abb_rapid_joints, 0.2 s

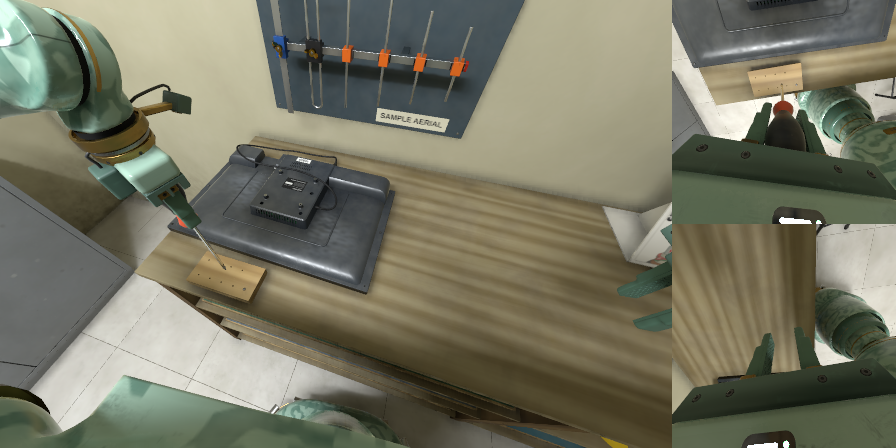R joints 100 81 -73 136 -123 125 102, 354 -327 968, -1 1 -100, -100 0 1, 30. L joints 123 75 -98 134 139 -113 69, 375 296 970, 2 -4 -100, -47 -88 2, 35. Torso joints 237. Base. Head 11 53. Camera 183 16 1263, 59 12 -80, 20 -98 0
T_ROB_R: MoveAbsJ [100.1,81.4,-73.3,136.0,-122.9,124.5,101.9], vmax, fine, tool0;
T_ROB_R: g_MoveTo 29.8;
T_ROB_L: MoveAbsJ [122.9,74.9,-98.1,134.5,138.7,-112.6,68.5], vmax, fine, tool0;
T_ROB_L: g_MoveTo 34.6;
Set_torso [237.2];
Set_base [0.0,0.0,0.0];
Set_head [11.5,52.8];

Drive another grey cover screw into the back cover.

T_ROB_R: MoveAbsJ [100.2,81.3,-73.3,136.0,-122.9,124.6,101.9], vmax, fine, tool0;
T_ROB_L: MoveAbsJ [125.4,63.0,-101.5,134.4,135.9,-105.3,86.5], vmax, fine, tool0;
T_ROB_L: g_MoveTo 0.0;
Set_base [0.1,-0.3,0.0];
